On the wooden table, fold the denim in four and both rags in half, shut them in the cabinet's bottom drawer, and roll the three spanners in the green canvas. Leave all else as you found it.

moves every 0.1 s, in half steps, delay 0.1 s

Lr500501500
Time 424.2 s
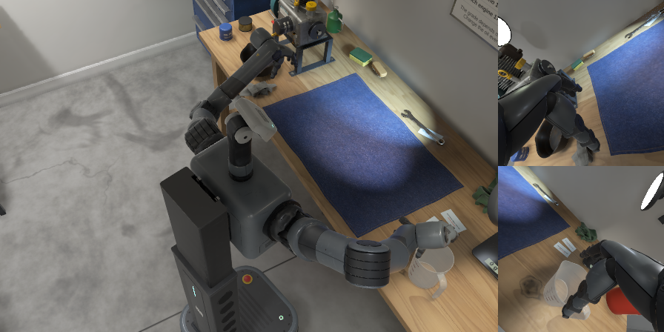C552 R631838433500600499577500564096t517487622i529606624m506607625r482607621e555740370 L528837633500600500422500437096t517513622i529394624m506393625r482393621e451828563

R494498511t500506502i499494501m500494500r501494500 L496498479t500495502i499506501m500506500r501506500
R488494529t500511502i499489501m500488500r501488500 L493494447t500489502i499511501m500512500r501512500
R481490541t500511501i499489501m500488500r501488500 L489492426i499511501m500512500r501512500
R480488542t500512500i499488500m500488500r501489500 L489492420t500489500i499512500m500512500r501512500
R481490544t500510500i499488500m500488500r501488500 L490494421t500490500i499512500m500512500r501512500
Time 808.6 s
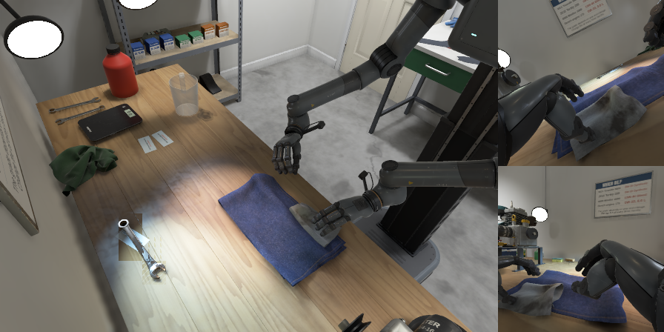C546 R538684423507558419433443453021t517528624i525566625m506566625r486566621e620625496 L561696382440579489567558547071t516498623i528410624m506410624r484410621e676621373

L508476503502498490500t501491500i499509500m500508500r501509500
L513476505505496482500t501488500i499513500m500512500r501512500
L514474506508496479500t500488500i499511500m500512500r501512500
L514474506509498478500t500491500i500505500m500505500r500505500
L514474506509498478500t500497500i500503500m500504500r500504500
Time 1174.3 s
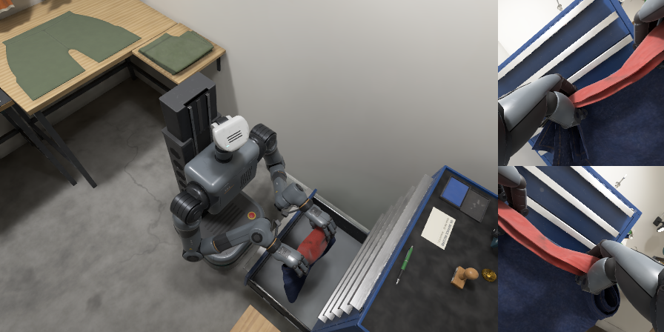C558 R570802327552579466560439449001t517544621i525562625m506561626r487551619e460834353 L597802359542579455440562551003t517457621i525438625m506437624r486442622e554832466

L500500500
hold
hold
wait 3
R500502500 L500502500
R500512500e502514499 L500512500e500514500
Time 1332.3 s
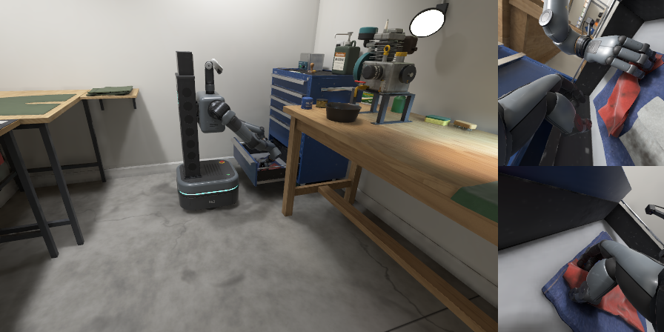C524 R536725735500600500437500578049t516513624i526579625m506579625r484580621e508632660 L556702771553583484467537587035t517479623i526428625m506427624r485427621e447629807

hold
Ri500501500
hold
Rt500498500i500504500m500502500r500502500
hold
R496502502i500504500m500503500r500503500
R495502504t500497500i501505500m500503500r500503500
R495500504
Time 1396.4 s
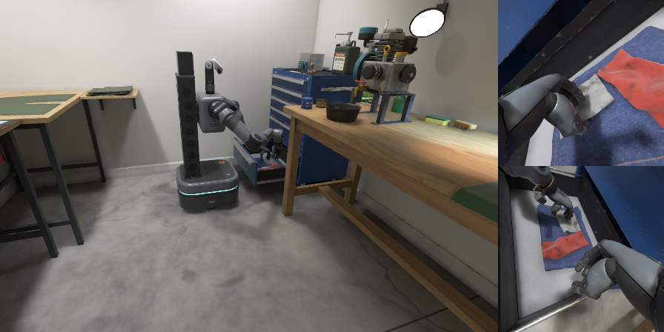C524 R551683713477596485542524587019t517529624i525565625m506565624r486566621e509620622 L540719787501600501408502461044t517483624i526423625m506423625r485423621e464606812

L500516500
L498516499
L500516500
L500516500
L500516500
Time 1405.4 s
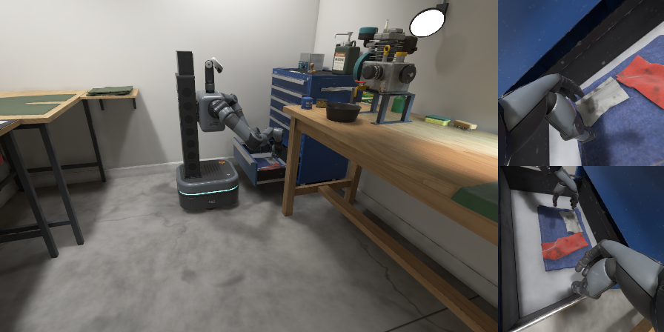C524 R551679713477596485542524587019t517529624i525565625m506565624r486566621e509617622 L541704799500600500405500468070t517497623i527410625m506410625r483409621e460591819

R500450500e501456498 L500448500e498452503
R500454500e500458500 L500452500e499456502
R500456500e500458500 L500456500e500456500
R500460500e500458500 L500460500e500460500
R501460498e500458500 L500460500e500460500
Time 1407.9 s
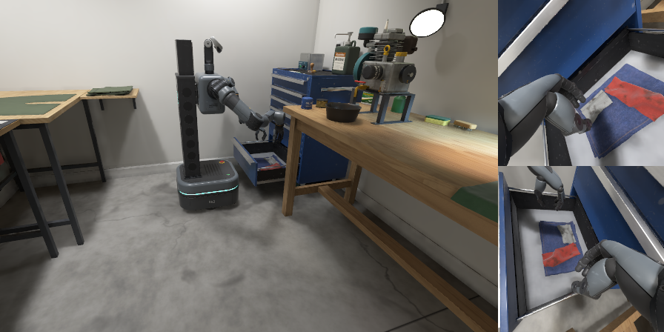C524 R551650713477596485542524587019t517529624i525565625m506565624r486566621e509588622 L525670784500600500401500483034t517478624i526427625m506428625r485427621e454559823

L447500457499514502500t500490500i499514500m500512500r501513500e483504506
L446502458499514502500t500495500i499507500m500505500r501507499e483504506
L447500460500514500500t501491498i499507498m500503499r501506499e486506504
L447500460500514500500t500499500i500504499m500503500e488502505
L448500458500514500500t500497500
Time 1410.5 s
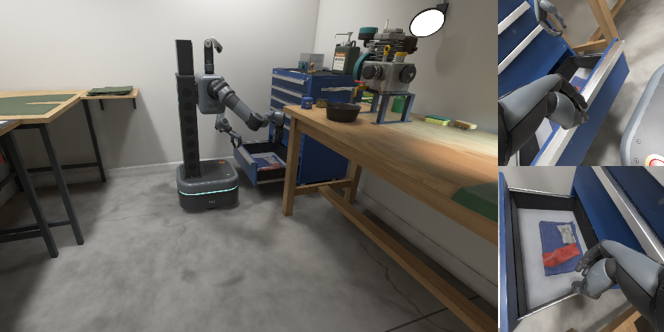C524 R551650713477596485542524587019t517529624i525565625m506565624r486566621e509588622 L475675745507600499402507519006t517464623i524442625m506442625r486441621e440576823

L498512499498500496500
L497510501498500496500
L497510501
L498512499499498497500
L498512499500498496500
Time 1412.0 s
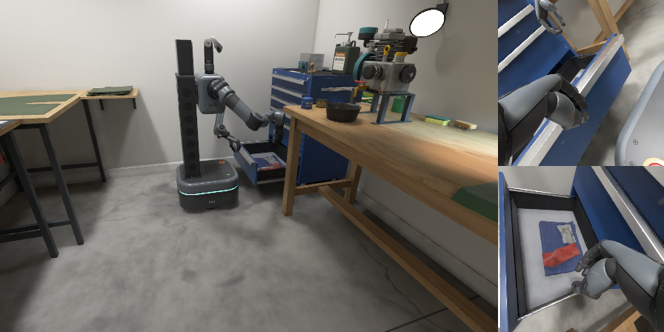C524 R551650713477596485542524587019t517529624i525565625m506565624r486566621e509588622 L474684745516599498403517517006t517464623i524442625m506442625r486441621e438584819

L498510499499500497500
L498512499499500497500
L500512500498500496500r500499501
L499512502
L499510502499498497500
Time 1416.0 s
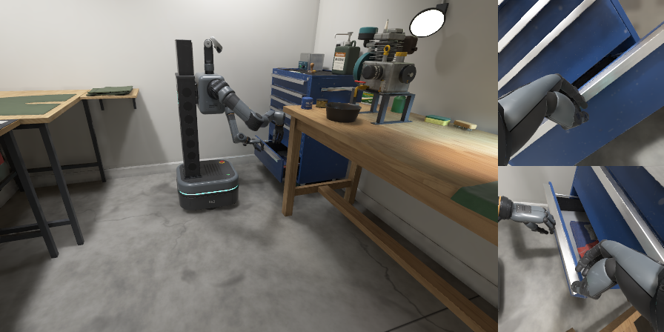C524 R551650713477596485542524587019t517529624i525565625m506565624r486566621e509588622 L529688766548587513416550478005t517464624i524442625m506444624r486440621e449596806

L545498518501496498500r500499500e522498487
L544498517501496498500m500496502e524498486
L545498518501494498500r500500499
L546498516499494497500m500495502r500501500
L545498518499496497500r500502500
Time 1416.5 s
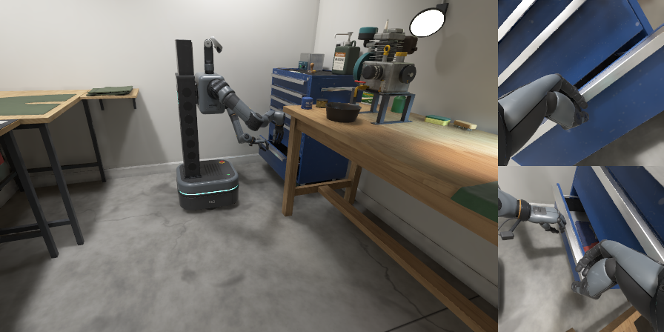C524 R551650713477596485542524587019t517529624i525565625m506565624r486566621e509588622 L541688770549586516419552474005t517464624i524442625m506444624r486440621e455597802

L542498516501496498500r500502500
L536498514m500494502
L529498510
L524498510m500494501
L523498509
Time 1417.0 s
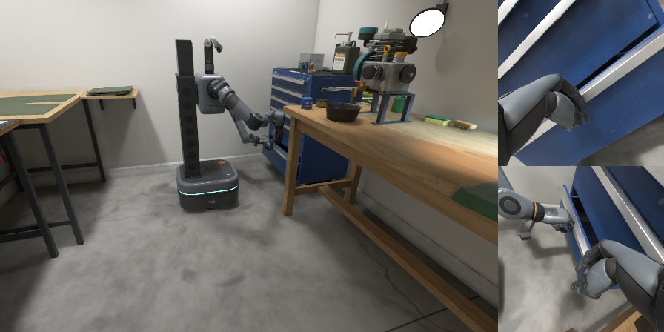C524 R551650713477596485542524587019t517529624i525565625m506565624r486566621e509588622 L549688773550585517419553473005t517464624i524442625m506443625r486441621e457597799

L515498506
Lm500494502
L503498502
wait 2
L508498502
L511498504
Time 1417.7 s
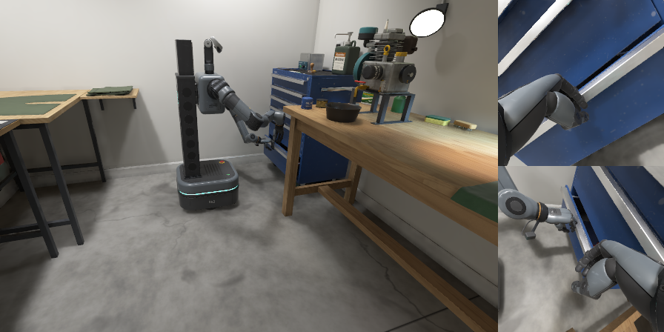C524 R551650713477596485542524587019t517529624i525565625m506565624r486566621e509588622 L551688774550585517419553473006t517464624i524442625m506441624r486442621e458597798

L513498505
L513498505
L513498505m500496502e512494495
L513498505
L513498505
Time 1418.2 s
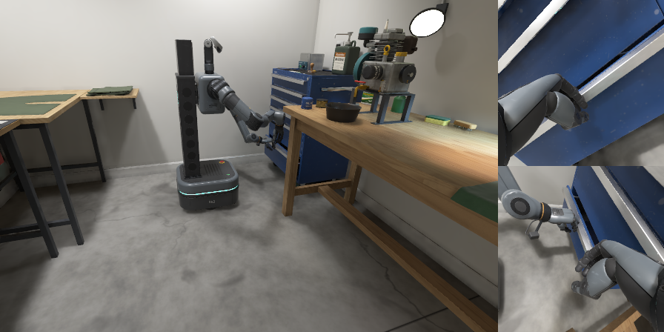C524 R551650713477596485542524587019t517529624i525565625m506565624r486566621e509588622 L554688775550585517419553473006t517464624i524442625m506442624r486442621e460597796

L511498504
L514498504
L514498504
L514498504
L513498505
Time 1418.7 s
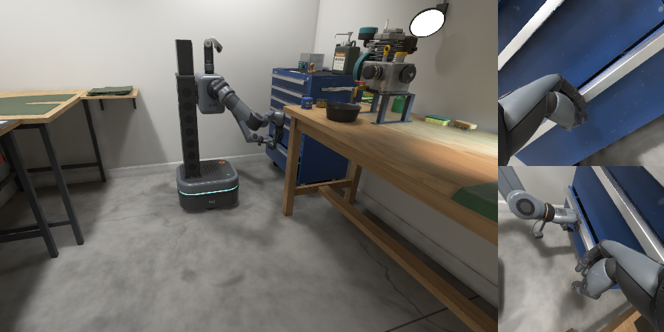C524 R551650713477596485542524587019t517529624i525565625m506565624r486566621e509588622 L557688776550585517419553473006t517464624i524442625m506442625r486442621e461597795

L513498505
L514498504
L512498503
L512498503
L511498504
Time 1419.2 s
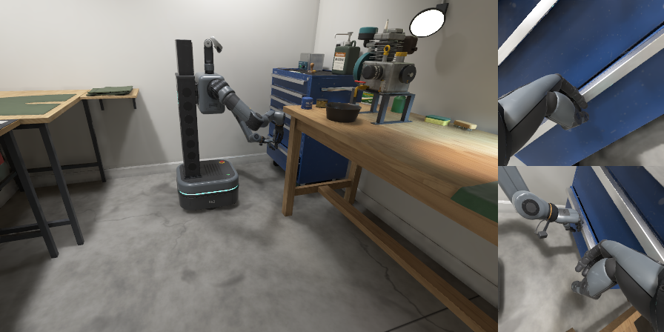C524 R551650713477596485542524587019t517529624i525565625m506565624r486566621e509588622 L560688777550585517419553473006t517464624i524442625m506442625r486442621e462597794

L513498505
L514498504m500495501
L511500502
L508502502m500502499
L510500503m500504499
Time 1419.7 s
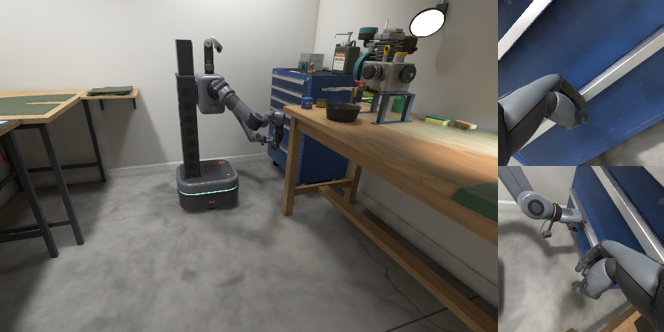C524 R551650713477596485542524587019t517529624i525565625m506565624r486566621e509588622 L563688778550585517419553473008t517464624i524442625m506438626r486442621e464597792

L510500503
L511500502
L510498503
L511498504m500499500
L513500505m500497501
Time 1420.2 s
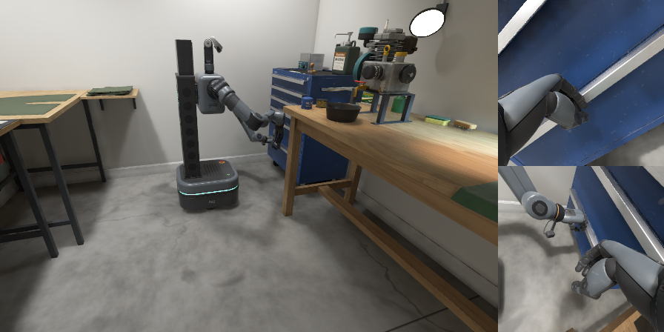C524 R551650713477596485542524587019t517529624i525565625m506565624r486566621e509588622 L565688779550585517419553473004t517464624i524442625m506446623r486442621e465598790

L513500505m500494502
L500502500m500492503
Lm500490504
Lm500490504
Lm500490504
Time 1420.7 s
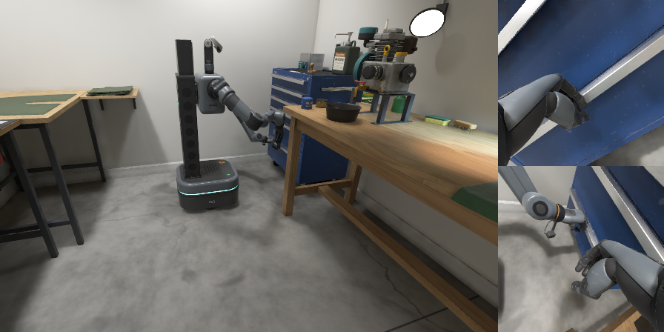C524 R551650713477596485542524587019t517529624i525565625m506565624r486566621e509588622 L565688779550585517420553473004t517464624i524442625m506446623r486442621e465598790

hold
Lm500490504
L503498502500500500500t500501500i500499500m500489503r500499500
R500486496502506497500 L484492495t500502500i500498500m500487503r500498500
R502466489506516490500 L457480486m500486503
R501454487508522486500 L436474478m500492501
R501454487508522486500 L432472478t500502500i500499500m500503499r500499500e468484551
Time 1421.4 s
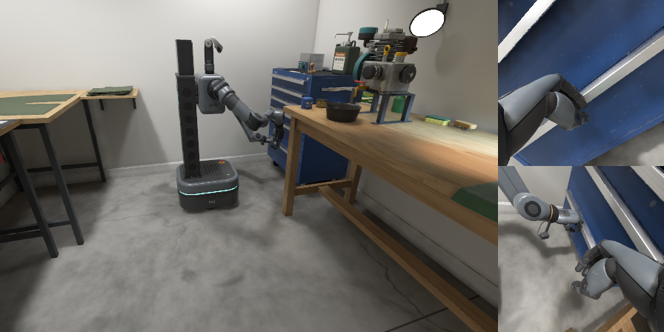C524 R551645712481597489550519584019t517529624i525565625m506565624r486566621e506587617 L559685777550585517420553473013t517466624i525440625m506432627r486440621e460596797

R504452486509520485500 L448458481499500502500t500507500i501493500m500502498r499493500e476474549
R506446485513518482500 L473440486500502504500t500512500i501488500m500496498r499488500e485462549
R506442485514516480500 L488426488499504506500t500514500i501486500m500491499r499487500e489456547
R507442483514514480500 L492422490498504508500r499490500e491454543
R506442485514514480500 L493422491499502506500e491454539
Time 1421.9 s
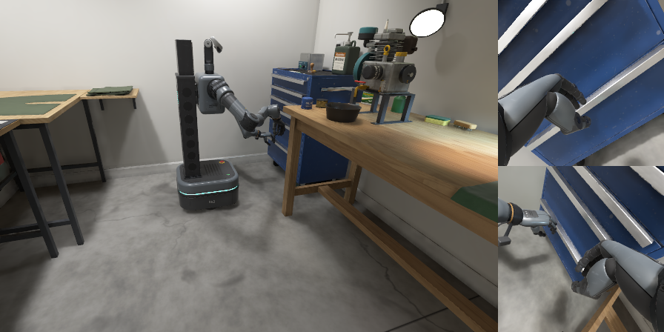C524 R553632709494600501565503576019t517529624i525565625m506565624r486566621e501586609 L550673773548586516418550473030t517476624i526430625m506429625r485430621e456589808

R506444482512516479500 L494424490499504506500r500498500e492456533
R506442482512516479500 L493426489498504508500e493454531
R507442483514514480500 L493424489499504506500e493454528
R506444485514514480500 L493424489499504506500e495454525
R506444485515516479500 L494422490497502505500e494454522
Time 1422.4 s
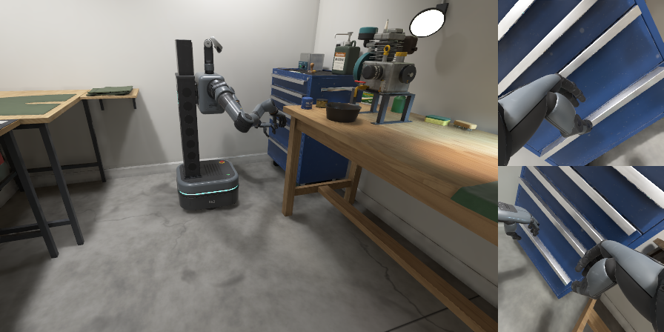C524 R555616705514598514573480566019t517529624i525565625m506565624r486566621e493585601 L547652770543590513414544476040t517482624i526425625m506425625r485425621e454576817

R505444484515516479500 L493422491497502505500e492454521
R505444484512516479500 L492424490499504506500e494454518
R506444485512516479500 L493424489498504508500e495452516
R506444485514516480500 L494424490498504508500
R506444485514514480500 L492424490499504506500
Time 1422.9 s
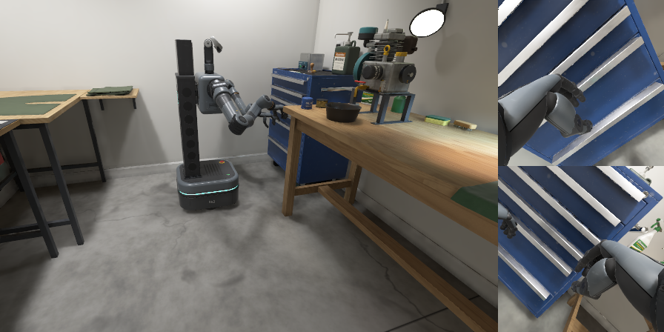C524 R557600701536591522575458551019t517529624i525565625m506565624r486566621e485588598 L545631767538592509411539477040t517482624i526425625m506425625r485425621e452563823

R506444485512514479500 L492424490499502506500
R505462491509510485500 L495446492500502504500
R502484497 L499478497
R500498500501502498500
hold
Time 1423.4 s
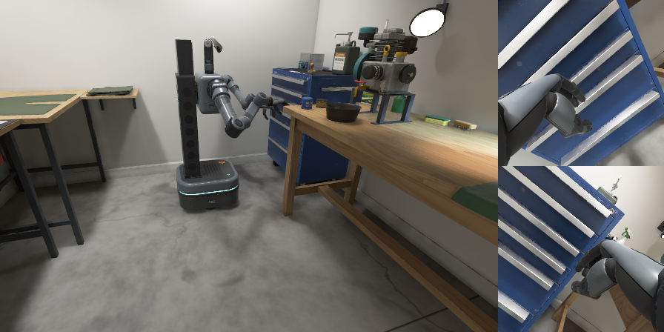C524 R559588699551582527573443538019t517529624i525565625m506565624r486566621e481592599 L544615765534594508408534479040t517482624i526425625m506425625r485425621e450555825

hold
hold
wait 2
R499502502
hold
hold
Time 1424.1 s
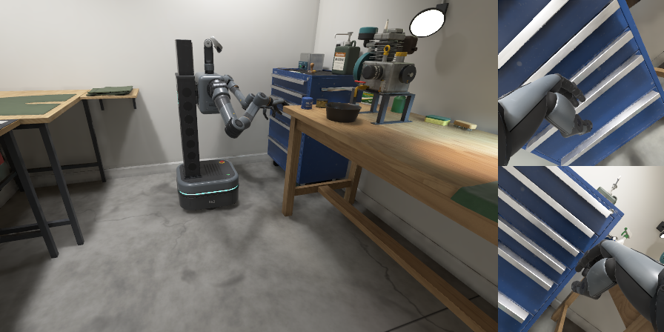C524 R559588699551582526573443538019t517529624i525565625m506565624r486566621e481592600 L544616765534594508408535479040t517482624i526425625m506425625r485425621e450555825

hold
R500496500 L498496499e503492499
R500490500e500490500 L498490499e503484499
R500482500e500482500 L500482500e500478500
R500474500e500474500 L500474500e500472500
R500466500e500466500 L500466500e500466500
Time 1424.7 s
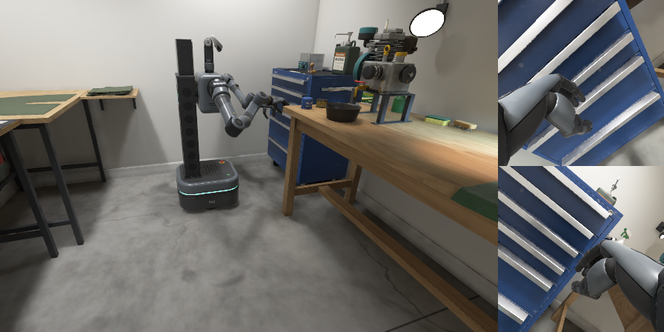C524 R559586699551582526573443538019t517529624i525565625m506565624r486566621e481589600 L544613765534594508409535479040t517482624i526425625m506425625r485425621e451550825

R500458500e500460500 L500460500e500460500
R500452500e503456499 L500452500e499454502
R500450500e504456500 L500450500e499454502
R500452500e503456499 L500452500e499456502
R500456500e500458500 L500458500499500502500e500458500
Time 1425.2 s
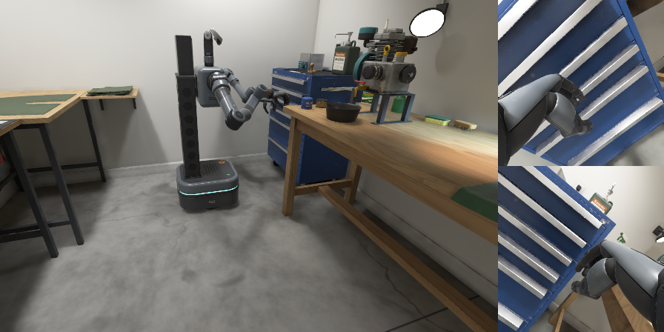C524 R559573699551582526573443538019t517529624i525565625m506565624r486566621e482577600 L544600765534594508409535479040t517482624i526425625m506425625r485425621e451538825

R500456500e500458500 L500456500e500458500
R500456500e500458500 L500456500e500458500
R500460500e498458499 L498460499e500460500
R500458500e498458499 L500460500e500458500
R500458500e498458499 L500458500e500458500
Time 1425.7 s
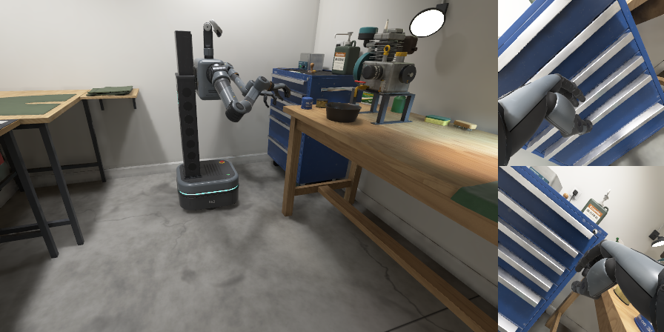C524 R559562699551582526573443538019t517529624i525565625m506565624r486566621e482568600 L544590765533594508408534479040t517482624i526425625m506425625r485425621e450529825

R500456500e500456500 L500454500e500456500
R500456500e500456500 L500454500e500454500
R498456499e500456500 L500454500e500454500
R500458500e498458499 L500458500e500458500
R500458500e500458500 L500458500e500458500
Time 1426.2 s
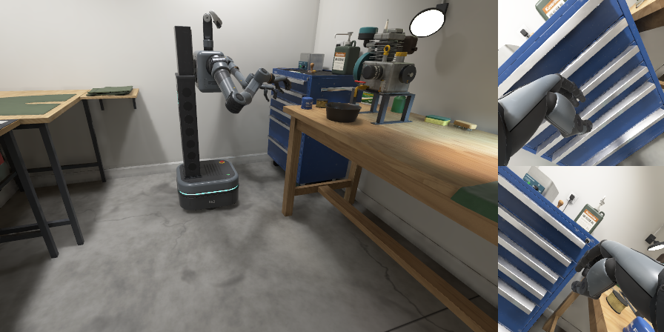C524 R559550699551582526573443538019t517529624i525565625m506565624r486566621e482556600 L544577765533594508408534479040t517482624i526425625m506425625r485425621e450517825

R500460500e498458499 L500460500e500458500
R500458500e498458499 L500458500e500458500
R500458500e500458500 L500458500e500458500
R500456500e500458500 L500458500e500458500
R500458500e498458499 L498460499e500458500
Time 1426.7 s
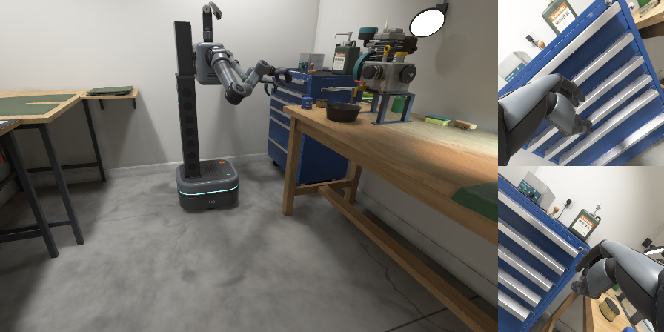C524 R559539699551582526573443538019t517529624i525565625m506565624r486566621e482544600 L544566765533594508408534479040t517482624i526425625m506425625r485425621e450505825

R500454500e500456500 L498454499e500456500
R498454499e500456500 L500454500e500456500
R498456499e500456500 L500456500e500456500
R500458500e500458500 L500458500e500458500
R500458500e500458500 L500458500e500458500
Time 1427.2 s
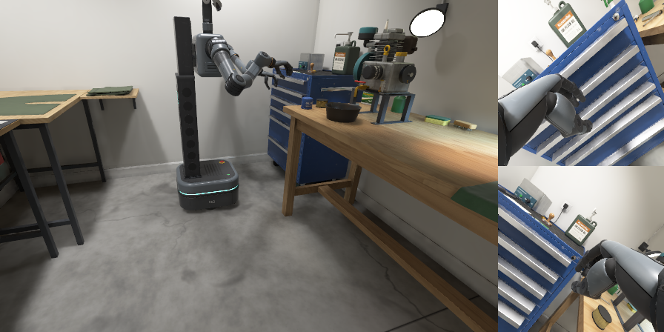C524 R559527699551582526573443538019t517529624i525565625m506565624r486566621e482532600 L544554765533594508408534479040t517482624i526425625m506425625r485425621e450493825

R500460500e500458500 L500458500e500458500
R500464500e497460501 L500462500e501460498
R500470500e493462500 L500470500e503464499
R500478500e496472500 L500480500e501474498
R500488500e498486499 L500488500e500486500
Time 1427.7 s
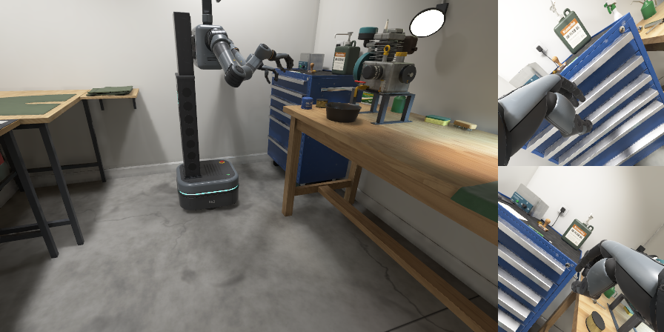C524 R559517699551582526573443538019t517529624i525565625m506565624r486566621e481521600 L544544765533594508408534479040t517482624i526425625m506425625r485425621e451482825

hold
hold
hold
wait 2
B500500496
B500500490
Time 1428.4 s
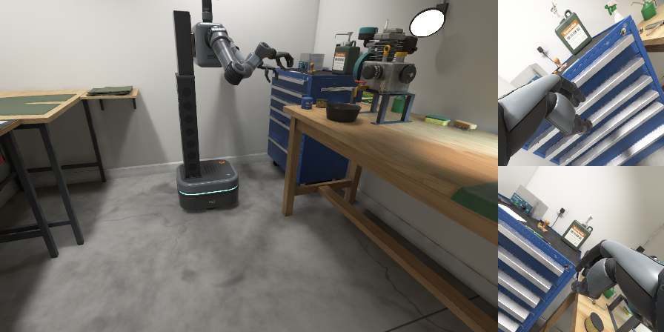C524 R559515699551582526573443538019t517529624i525565625m506565624r486566621e481520600 L544542765533594508408534479040t517482624i526425625m506425625r485425621e451481825

B500500482
B500500475
B500500468
L499500497 B500500463
B500500458
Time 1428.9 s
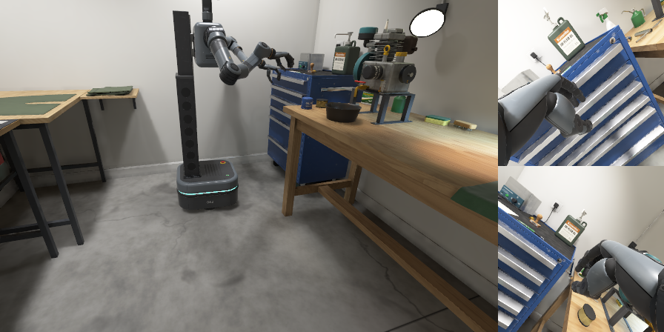C524 R559515689553582523575443533019t517529624i525565625m506565624r486566621e474519596 L548542756534594505407534486040t517482624i526425625m506425625r485425621e460481822

R499500497 B500500453
B500500447
L501498498 B500500441
B500500436
B500500432
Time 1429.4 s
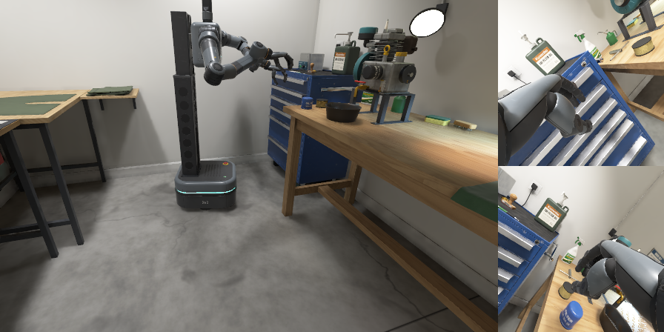C524 R553515660556582511580443516019t517529624i525565625m506565624r486566621e448519586 L557542727534594498406534505040t517482624i526425625m506425625r485425621e488481809

B500500430
B500500426
R498498499 B500500422
L498500499 B500500419
B500500418
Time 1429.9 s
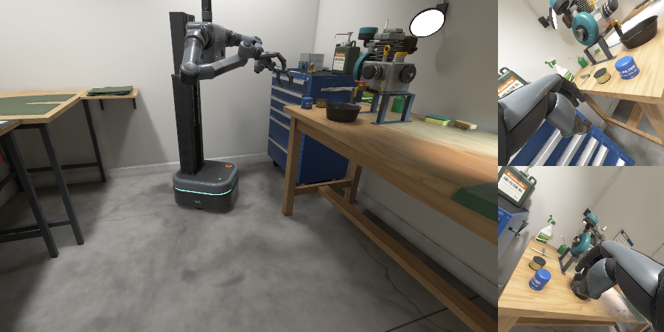C524 R537515624557582495582443494019t517529624i525565625m506565624r486566621e415519582 L560542688532594489411534531040t517482624i526425625m506425625r485425621e516481786

B500500416
B500500415
B500500413
B500500413
B500500414
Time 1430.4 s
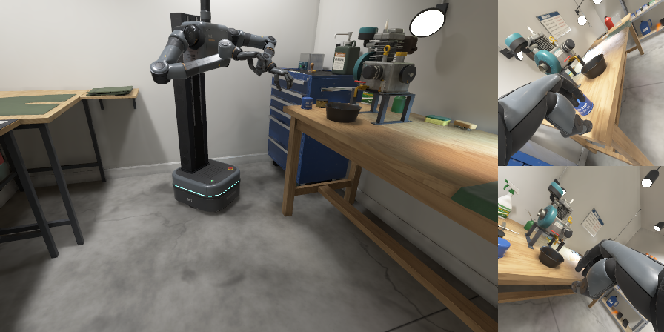C524 R512515594553582479577443471019t517529624i525565625m506565624r486566621e386519587 L551543649527594480424534555040t517482624i526425625m506425625r485425621e535481759

B500500417
B500500417
B500500419
B500500422
B500500426
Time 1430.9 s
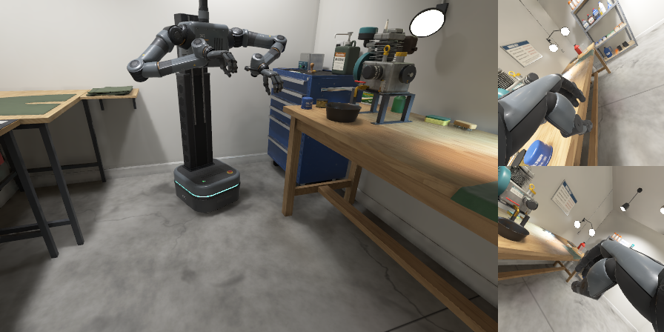C524 R475515571544582464564443448019t517529624i525565625m506565624r486566621e353519604 L529543611520594473444534576040t517482624i526425625m506425625r485425621e548481720

B500500429
B500500433
B500500437
B500500442
R502500501 B500500448
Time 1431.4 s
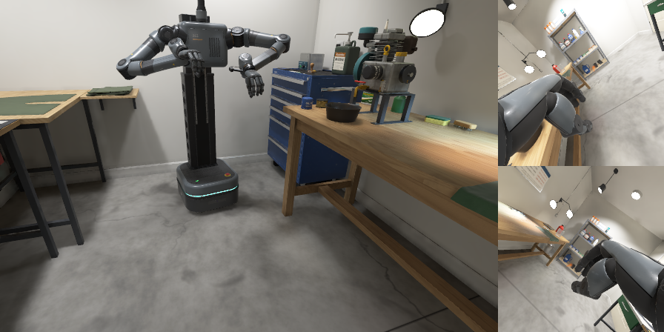C524 R439515561533582454548443433019t517529624i525565625m506565624r486566621e330519624 L502542585512594468466534588040t517482624i526425625m506425625r485425621e549481686

L502500501 B500500453
B500500458
B500500464
B500500470
R502500501 L502498501 B500500477
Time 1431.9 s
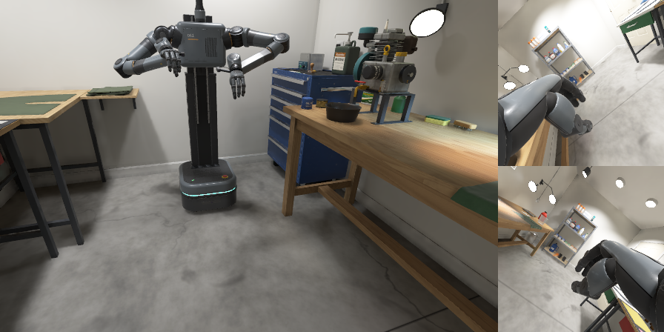C524 R415515560525582448536443426019t517529624i525565625m506565624r486566621e319519641 L482543573507594467482534592040t517482624i526425625m506425625r485425621e545481664

B500500483
R503500499 L503500502 B500500490
hold
B502500500
B505500501
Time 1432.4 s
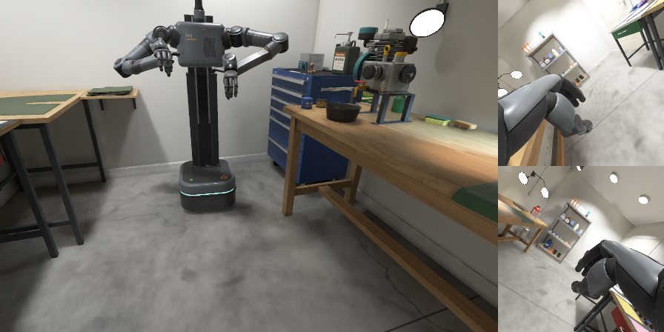C524 R408515560522582447531443424019t517529624i525565625m506565624r486566621e316520647 L475542570505594466487534593040t517482624i526425625m506425625r485425621e543481657

R500500500 B509500500
B512500500
B516500500
B520500500
R501500498 B523500500
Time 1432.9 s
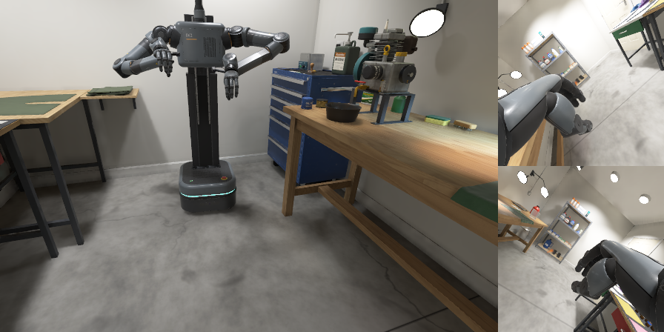C524 R409515555522582447531443424019t517529624i525565625m506565624r486566621e317520641 L476542565505594466487534593040t517482624i526425625m506425625r485425621e544481652

B526500500
B530500500
B533500500
B536500500
B539500500
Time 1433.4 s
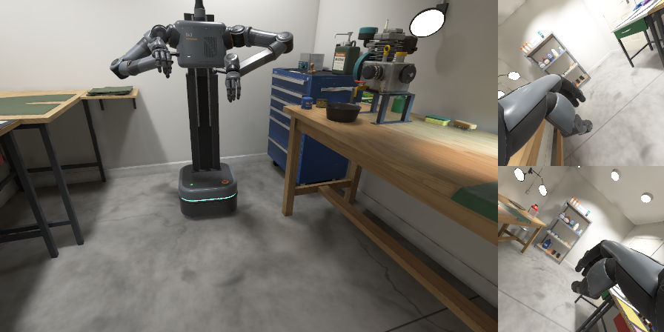C524 R413515538522582447531443424019t517529624i525565625m506565624r486566621e321520623 L480542548505594466487534593040t517482624i526425625m506425625r485425621e548481633

B543500500
B546500500
B549500500
B551500500
B553500501
